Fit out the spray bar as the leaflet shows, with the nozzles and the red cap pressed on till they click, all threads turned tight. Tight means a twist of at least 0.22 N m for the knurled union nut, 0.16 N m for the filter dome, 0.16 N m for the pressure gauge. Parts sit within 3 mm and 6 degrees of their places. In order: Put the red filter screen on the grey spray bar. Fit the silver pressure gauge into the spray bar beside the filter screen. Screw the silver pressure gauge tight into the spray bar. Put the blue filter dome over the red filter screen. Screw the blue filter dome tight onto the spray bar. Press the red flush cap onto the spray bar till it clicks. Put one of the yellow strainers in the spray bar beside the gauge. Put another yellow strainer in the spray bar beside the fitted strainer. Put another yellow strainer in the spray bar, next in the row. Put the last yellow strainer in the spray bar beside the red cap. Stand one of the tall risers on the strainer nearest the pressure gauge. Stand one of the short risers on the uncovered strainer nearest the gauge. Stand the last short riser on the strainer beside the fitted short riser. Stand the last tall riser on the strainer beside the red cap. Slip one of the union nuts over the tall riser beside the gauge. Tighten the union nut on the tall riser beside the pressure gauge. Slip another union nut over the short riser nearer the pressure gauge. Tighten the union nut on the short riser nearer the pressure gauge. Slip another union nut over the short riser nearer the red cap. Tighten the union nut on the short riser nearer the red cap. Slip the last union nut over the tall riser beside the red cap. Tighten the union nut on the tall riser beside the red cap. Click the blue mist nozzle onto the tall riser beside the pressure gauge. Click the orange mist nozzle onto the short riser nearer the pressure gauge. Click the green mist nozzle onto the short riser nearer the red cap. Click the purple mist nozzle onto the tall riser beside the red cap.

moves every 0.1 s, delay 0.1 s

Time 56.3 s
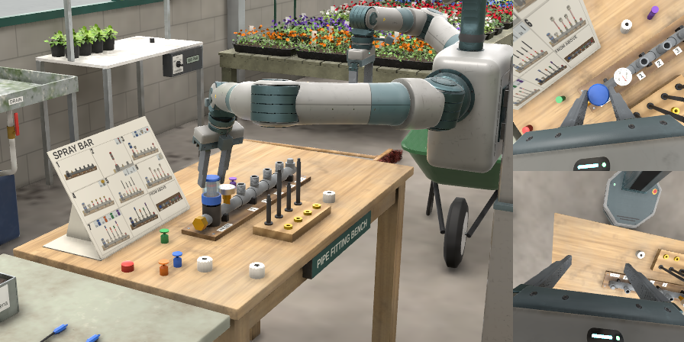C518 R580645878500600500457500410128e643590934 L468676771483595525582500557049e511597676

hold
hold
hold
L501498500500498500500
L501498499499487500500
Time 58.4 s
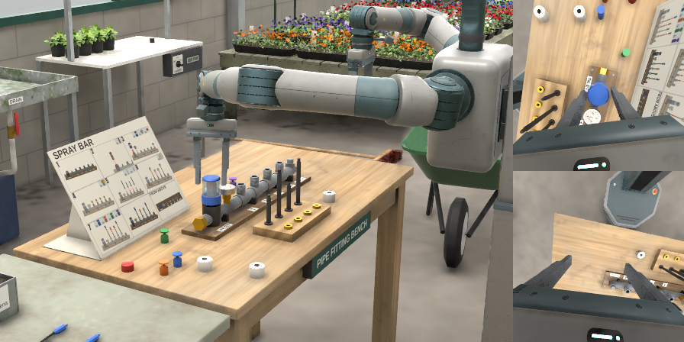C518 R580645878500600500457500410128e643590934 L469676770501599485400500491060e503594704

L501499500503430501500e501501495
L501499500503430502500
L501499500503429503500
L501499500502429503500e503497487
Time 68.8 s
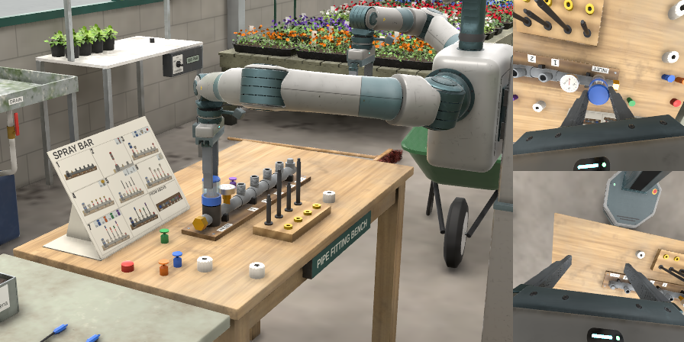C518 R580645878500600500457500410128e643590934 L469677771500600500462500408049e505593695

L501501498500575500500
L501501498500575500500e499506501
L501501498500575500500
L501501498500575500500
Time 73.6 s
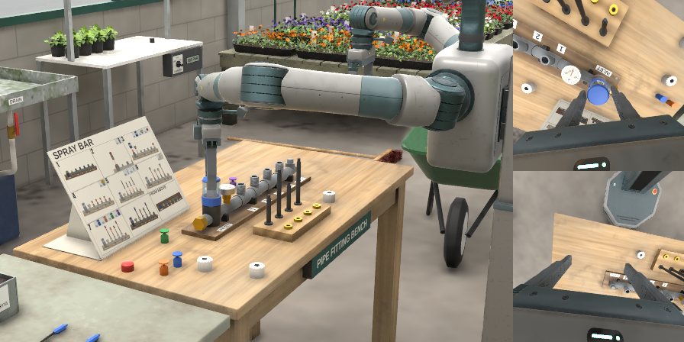C518 R580645878500600500457500410128e643590934 L469677770500600500533500406061e505591695

L501499499500426500500
L501498500500426500500e500493505
L501499500500432500500
L501499499501442500460
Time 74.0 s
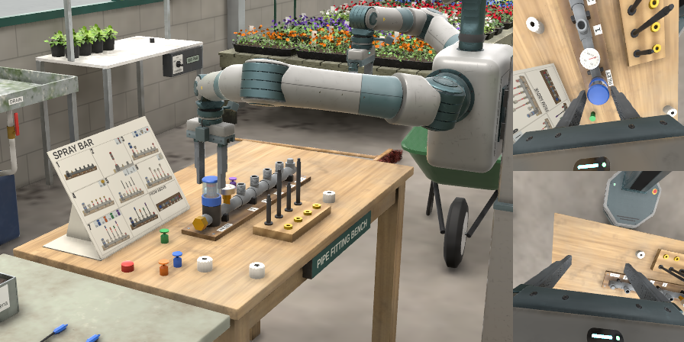C518 R580645878500600500457500410128e643590934 L469677770500600500592500460061e505589696

L501499499501459500460
L501499499501477500490
L501499499500490500490
L501500499500497500490
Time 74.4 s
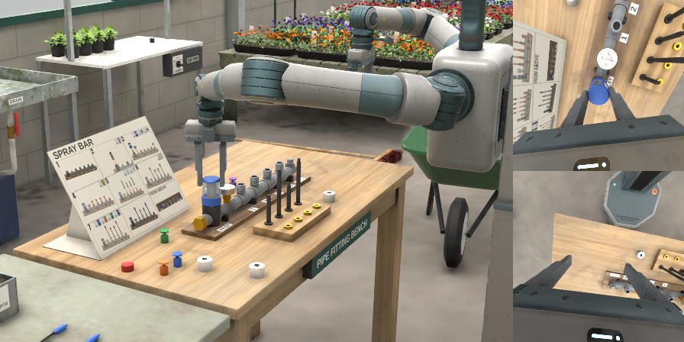C518 R580645878500600500457500410128e643590934 L469677770500600500600500494049e505589696

hold
hold
L501500499500510500500e499500504
L501501499500524500500
L501501499500542500500
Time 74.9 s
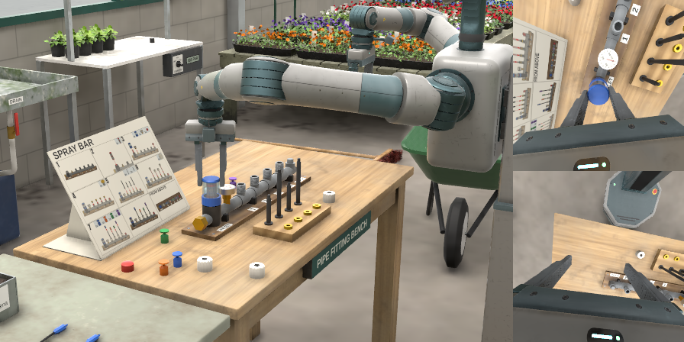C518 R580645878500600500457500410128e643590934 L469677770500600500600500490049e505589696

L501501499500557500500e499505501
L501501499500567500500
L501501499500572500500
L501501499500574500500e498508502
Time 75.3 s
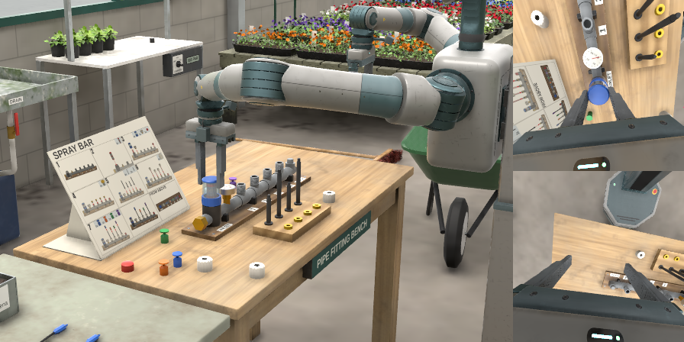C518 R580645878500600500457500410128e643590934 L469677770500600500575500434049e505590695

L501501499500575500500
L501501499500575500500
L501501499500575500500e499506501
L501501498500575500500
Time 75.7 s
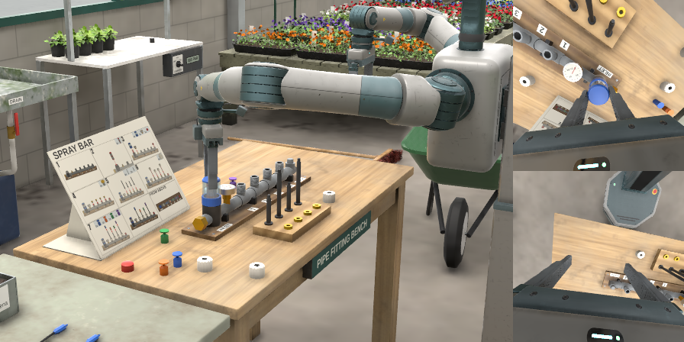C518 R580645878500600500457500410128e643590934 L469677771500600500492500400049e505593695

L501501498500575500500
L501501498500575500500e499506501
L501502498500575500500
L501502498500575500500
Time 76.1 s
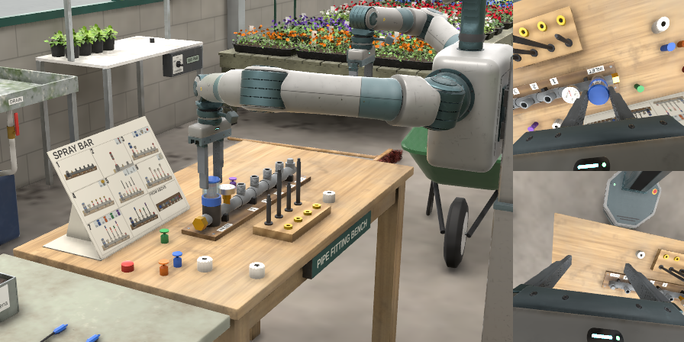C518 R580645878500600500457500410128e643590934 L469677771500600500427500431049e505594695

L501502498500575501500e499508500
L501502498500575501500
L501502498500575501500e499505501
L501502498500574501500
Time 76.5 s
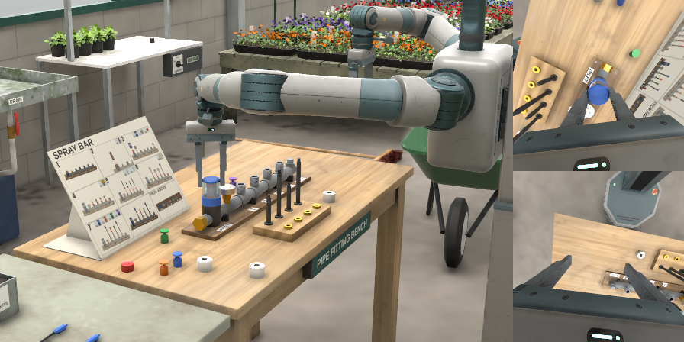C518 R580645878500600500457500410128e643590934 L469677771500600500400500508049e505596694

L500502497500574501500
L500502497500575501500e499506501
L500502498500575501500
L500502498500575501500
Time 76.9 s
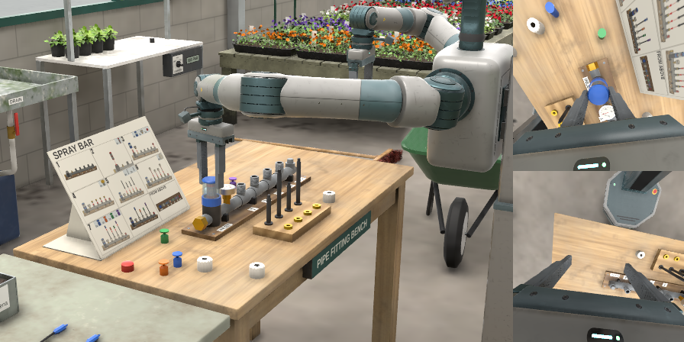C518 R580645878500600500457500410128e643590934 L469677771500600500447500585049e505597694

L500502498500575500500e499506502
L500502498500575500500
L500502498500575500500e500503500
L500502498500568500500
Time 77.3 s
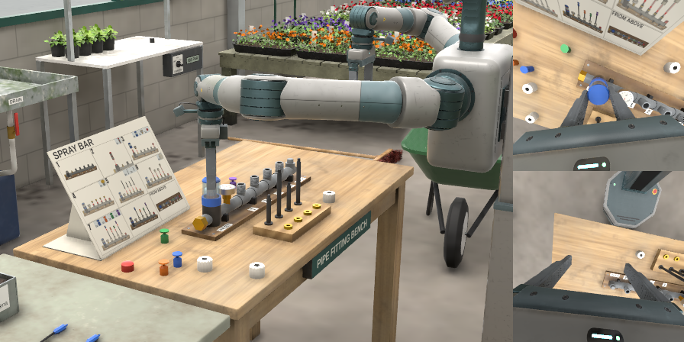C518 R580645878500600500457500410128e643590934 L469677771500600500517500599049e504599694

L500502498500559500500
L500502498500542500500
L500502498500525500500
hold
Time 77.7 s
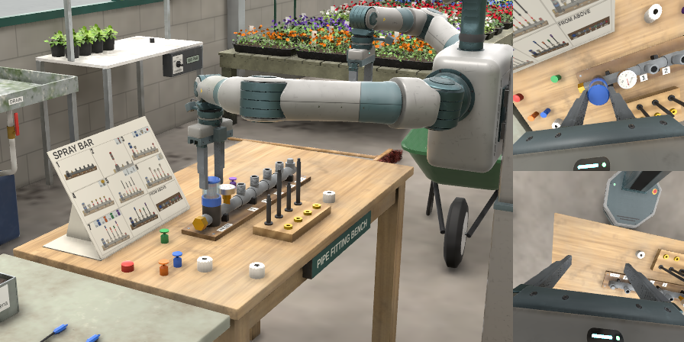C518 R580645878500600500457500410128e643590934 L469677771500600500568500573049e504599694

hold
hold
hold
L501501498500504500515
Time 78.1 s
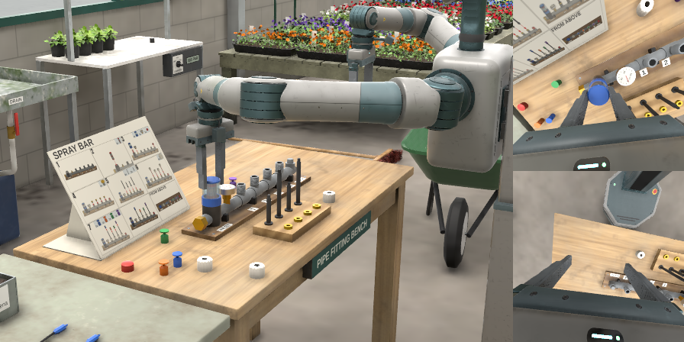C518 R580645878500600500457500410128e643590934 L469677771500600500572500569049e504600694

hold
L500500499
hold
L501497500
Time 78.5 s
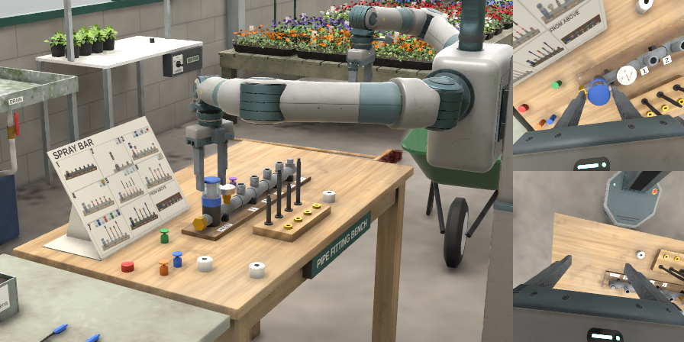C518 R580645878500600500457500410128e643590934 L469678770500600500574500567064e505600693

L501491500
L501482499e500490503
L499468497500498500500e502482500
L496461492500496500500
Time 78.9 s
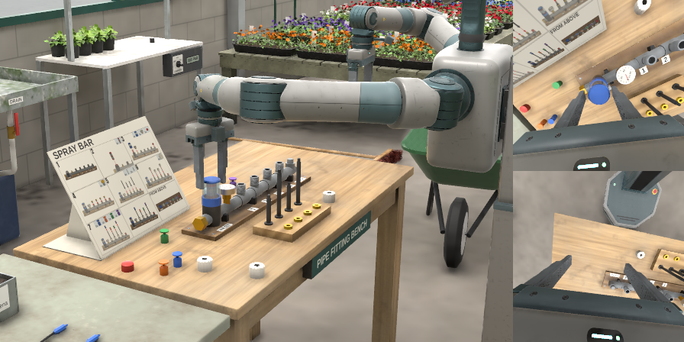C518 R580645878500600500457500410128e643590934 L468675770500600500574500567064e505597693

L489465482500490500500
L480478470500484500493
L470496457500477500500
L462512447500472500500
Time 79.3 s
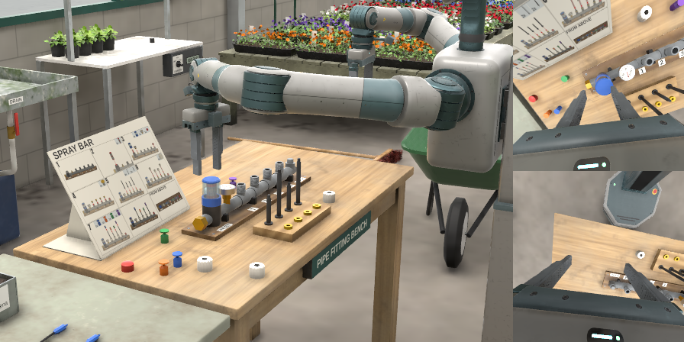C518 R580645878500600500457500410128e643590934 L464665764500600500566500575057e507594689

L458525440500468500500e506514478
L456531437500466500500e504516483
L455534436500465501500e504517485
L455535435499465501500e502520491
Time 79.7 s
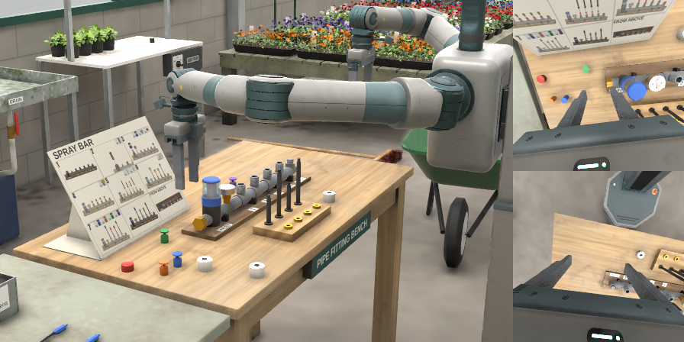C518 R580645878500600500457500410128e643590934 L451673745501600501535499594057e508599682

L455536435499465501500e500521497
L455536435499465501500e498521504
L455536436500465501500e495523511
L457535439500466501500
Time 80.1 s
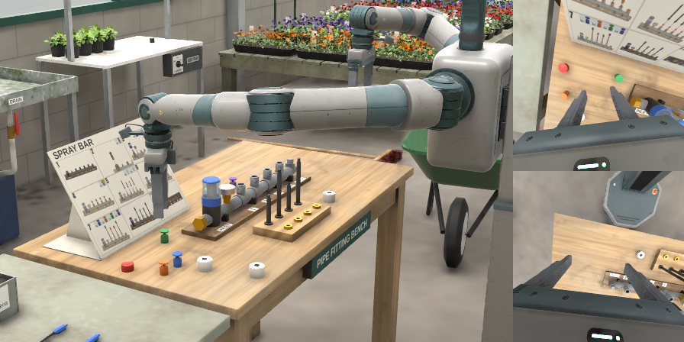C518 R580645878500600500457500410128e643590934 L436685724501600500496500600057e508605681

L462533446499468501500
L469529456499473501500
L478524469499480501500
L487517481499486502500
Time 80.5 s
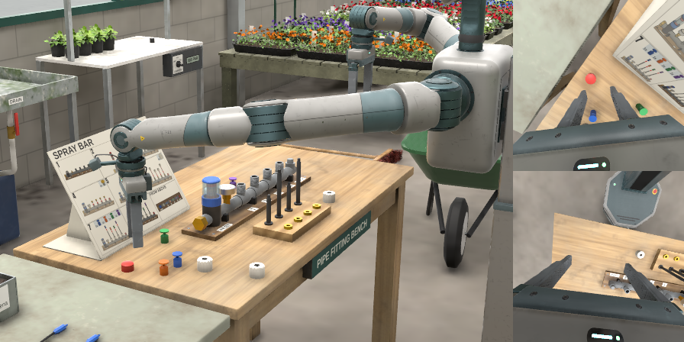C518 R580645878500600500457500410128e643590934 L423696706501600501460500592057e505614690

L494509491
hold
hold
hold
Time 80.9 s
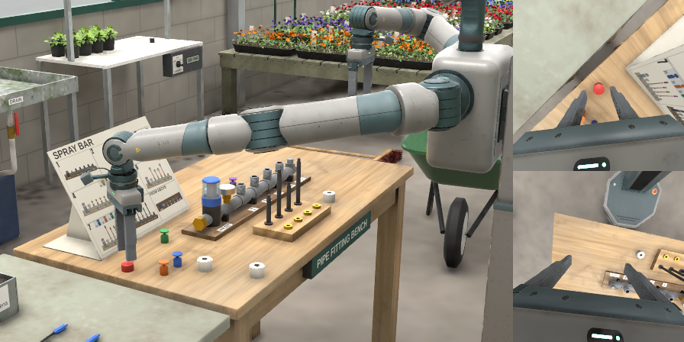C518 R580645878500600500457500410128e643590934 L421699703500600500454500589057e505616692

hold
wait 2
L502498501
L503498502
hold
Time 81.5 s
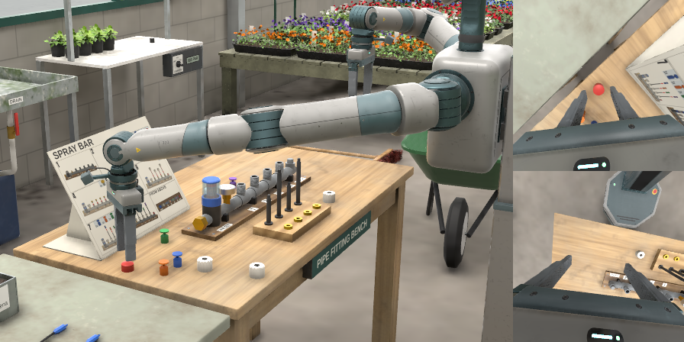C518 R580645878500600500457500410128e643590934 L421699704500600500454500589057e505616692

hold
L502499501
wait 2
L502502500
L502506500
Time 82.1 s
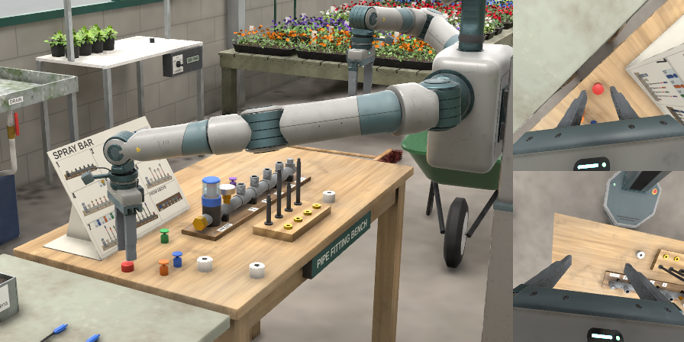C518 R580645878500600500457500410128e643590934 L421699704500600500454500589057e505616692

L502514499
L502519500
L502519499
L501515500500500500500
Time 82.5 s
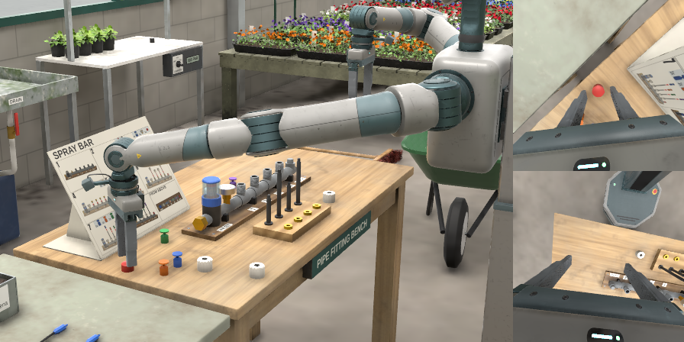C518 R580645878500600500457500410128e643590934 L421705704500600500454500589057e505619694

hold
L502503500500500500460
L502500500500500500460
L502499500500500500461
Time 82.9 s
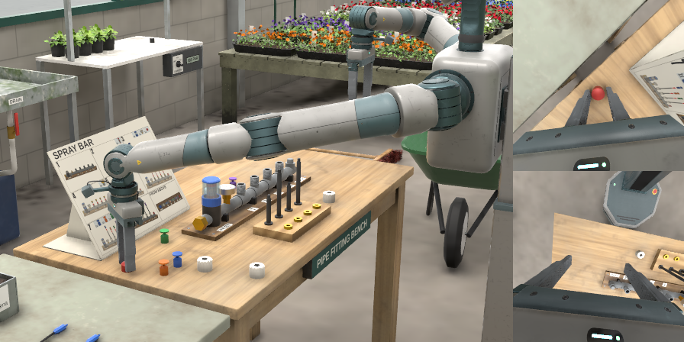C518 R580645878500600500457500410128e643590934 L421707704500600500454500589030e504621695

hold
hold
hold
L503491501
L504484504
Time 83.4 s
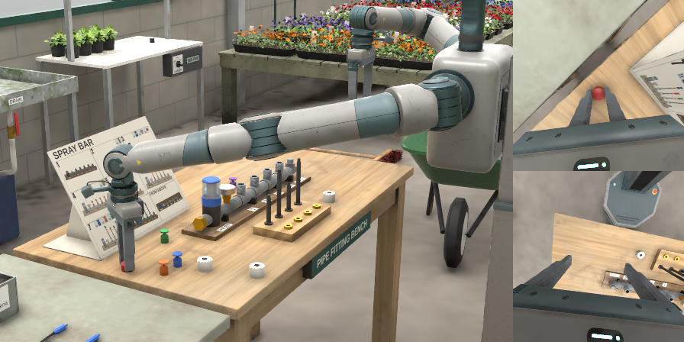C518 R580645878500600500457500410128e643590934 L421707704500600500454500589030e504621696

L509474517e501480488
L515469534500499500500e502474487
L523469555500498500500e501474490
L529473570e498479500
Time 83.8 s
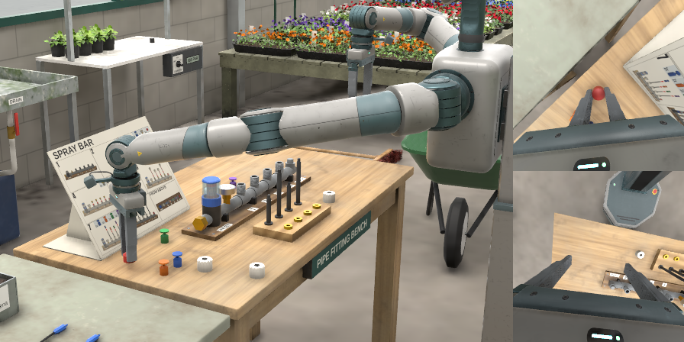C518 R580645878500600500457500410128e643590934 L423700710500600500454500589030e505613690

L532478580e497483510
L533482584501498499500e494486520
L534485586e493489528
L534487585501498499500e492491535
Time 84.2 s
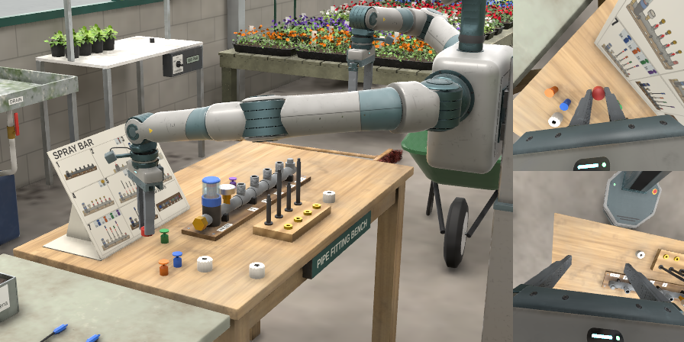C518 R580645878500600500457500410128e643590934 L433693736500600500452500588030e504608693

L535488585e492491540
L536488585500499500500
L538488584500498500500
L541488583
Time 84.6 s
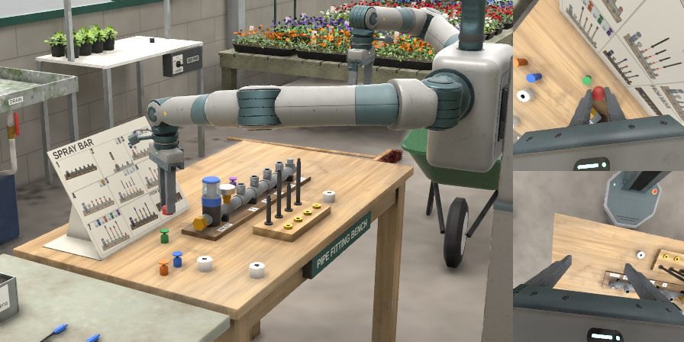C518 R580645878500600500457500410128e643590934 L443689764500600500451500587030e502604706

L544489581e497494549
L547489580501499500500e498492552
L550489577501498500500e500492551
L553488575e502493552
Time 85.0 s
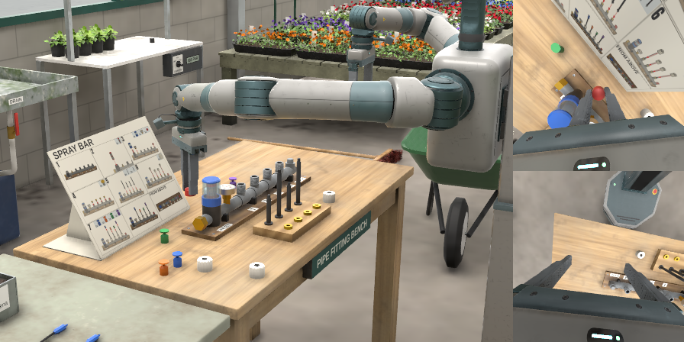C518 R580645878500600500457500410128e643590934 L457686791500600500449500586030e501602721

L555488573500498500500e504495555
L558489571e507494554
L560489569500498499500e509495557
L563489567e512493556
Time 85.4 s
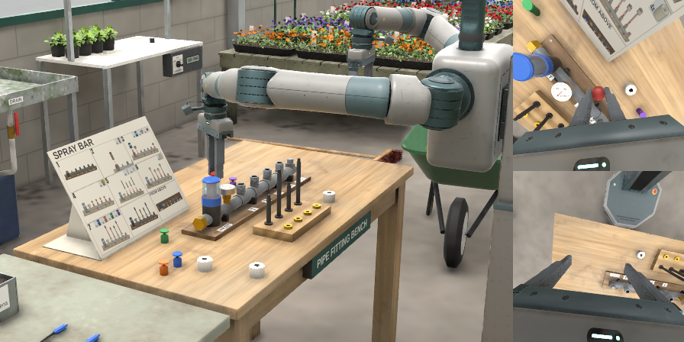C518 R580645878500600500457500410128e643590934 L474682815500600500447500585030e502599738

L564489566e515493557
L565490565501499500500
L565491565501498500500
L564493565
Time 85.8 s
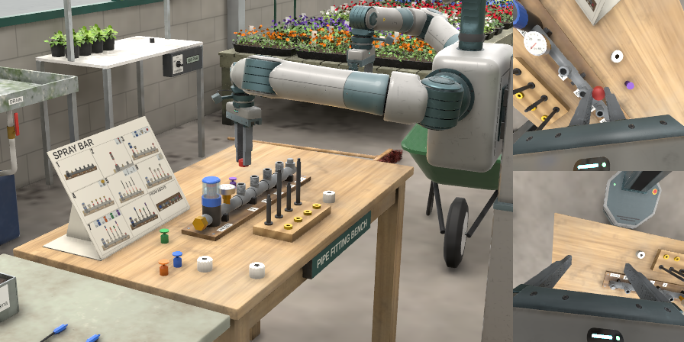C518 R580645878500600500457500410128e643590934 L494679837500600500446500584030e507597756

L563497566e530504566
L561501567500498500500e537505569
L555507564e540508566
L548512558
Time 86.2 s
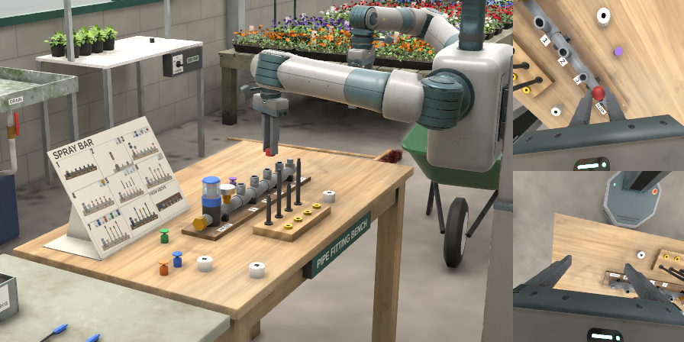C518 R580645878500600500457500410128e643590934 L516679862500600499444501583030e518598778

L535513545501499500500
L524512531
L512508516
hold
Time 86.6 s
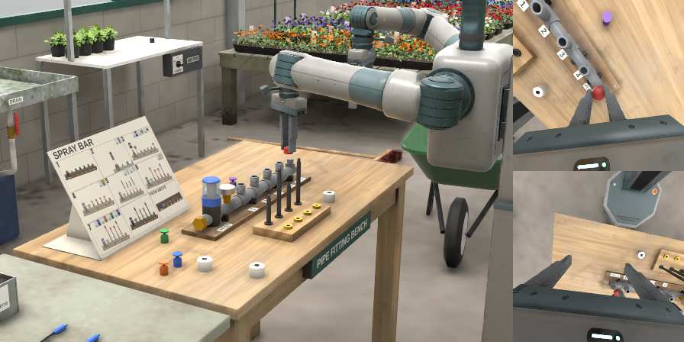C518 R580645878500600500457500410128e642590934 L525683874500600499443501582030e526602790

L502501501
hold
hold
hold
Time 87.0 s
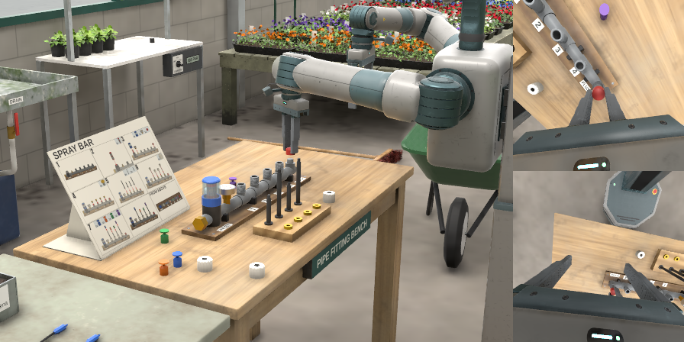C518 R580645878500600500457500410128e643590934 L526684875500600500443500582030e527603791

hold
hold
L499499497
L499499496
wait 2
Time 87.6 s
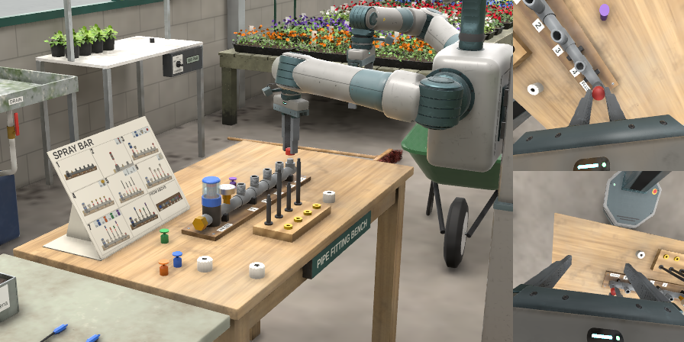C518 R580645878500600500457500410128e643590934 L525684875500600500443500582030e526603790

hold
L501502499
L502506499
L502509498
L501510498
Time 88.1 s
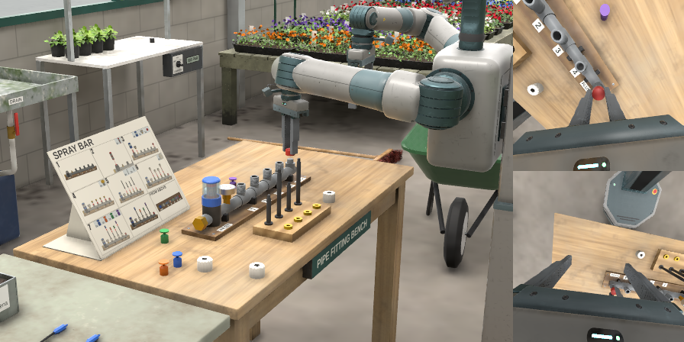C518 R580645878500600500457500410128e643590934 L526685875500600500443500582030e526604791

L501510498
L500511499
L501511499
L501511499
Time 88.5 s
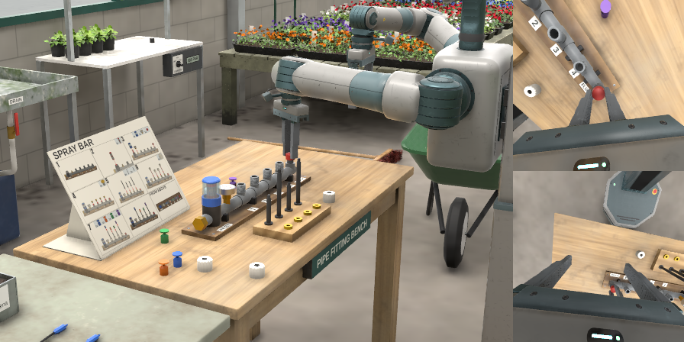C518 R580645878500600500457500410128e643590934 L526689875500600500443500582030e527606791

L501510498
L501508498
hold
L501506498500500500500
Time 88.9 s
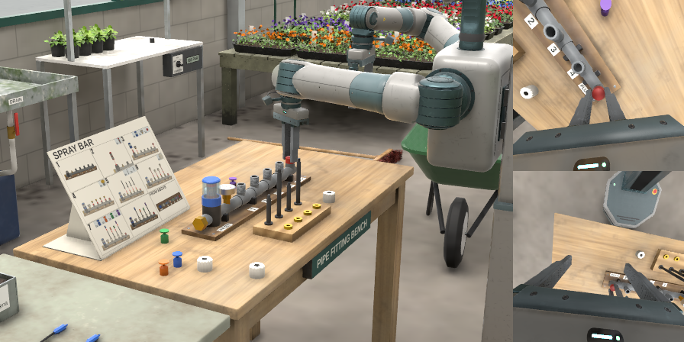C518 R580645878500600500457500410128e643590934 L525691875500600500443500582030e527607791

L501503498
L501500498
L501498498
Re500500500 L501497498e502497502
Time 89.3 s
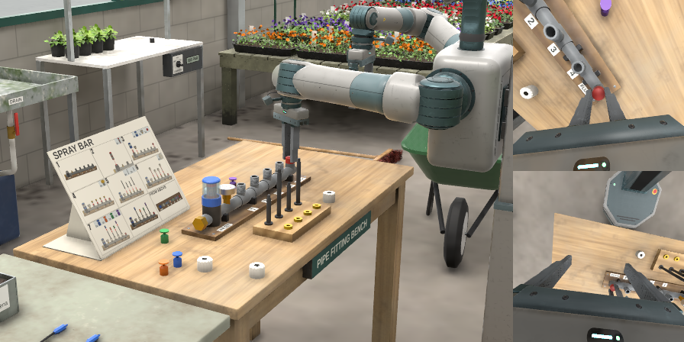C518 R580645878500600500457500410128e643590934 L525691875500600500443500582030e527607791

hold
hold
hold
hold
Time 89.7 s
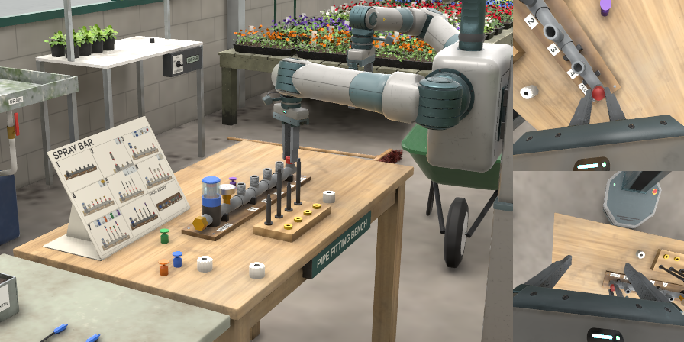C518 R580645878500600500457500410128e643589934 L525691875500600500443500582030e527606791

L501496499500500500521
hold
hold
hold
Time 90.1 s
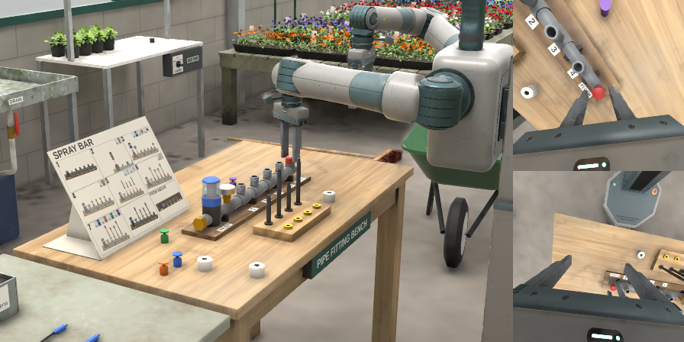C518 R580645878500600500457500410128e643589934 L526690875500600500443500582051e527606791

L500497498
L501491498
L499484492500502500500
L497477483500505500500
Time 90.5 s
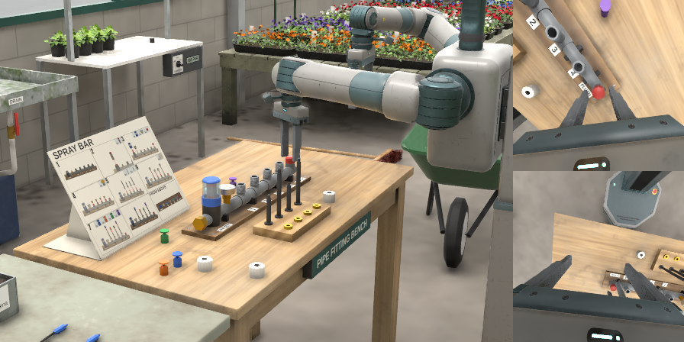C518 R580645878500600500457500410128e643589934 L526688875500600500444500583051e526605790

L496474468500509500500
L500471451500514500500e470476456
L508476436500517500500e466475446
L517482426500519500500e466477439
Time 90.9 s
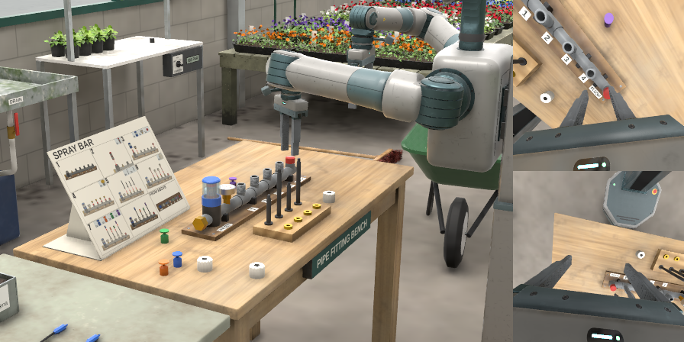C518 R580645878500600500457500410128e643589934 L525680862499600500455499589051e518597778

L526492421500520499500e469484438
L532500420499520499500
L534507420499520499500
L532511420499519499500
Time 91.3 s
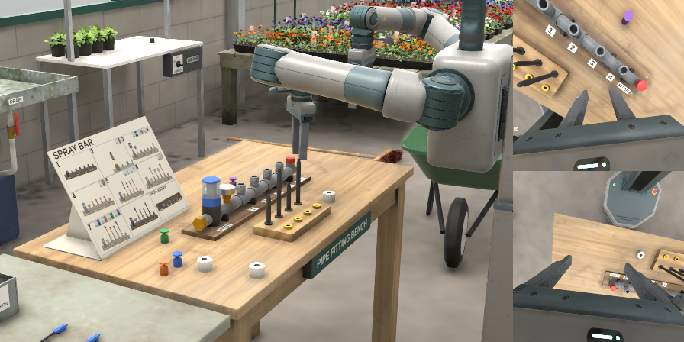C518 R580645878500600500457500410128e643590934 L534679837499600501476499597051e508592758

L526513419499519499500
L519514417499520499500e485504442
L509515416499520499500e487504436
L499515415499520499500
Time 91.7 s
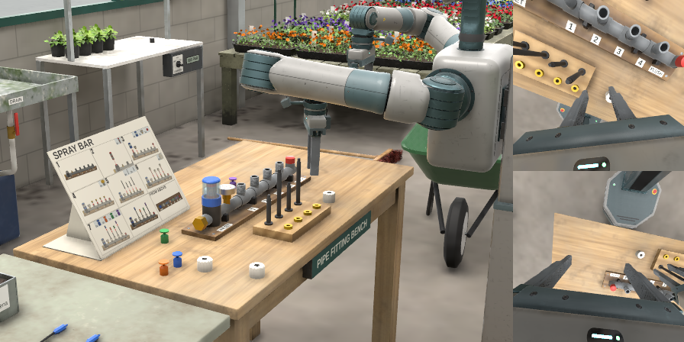C518 R580645878500600500457500410128e643590934 L541683811499600501497499600051e503593738

L487515417499520499500
L477514419499520499500
L469514422499519500500
L465514424499519500500e510508410
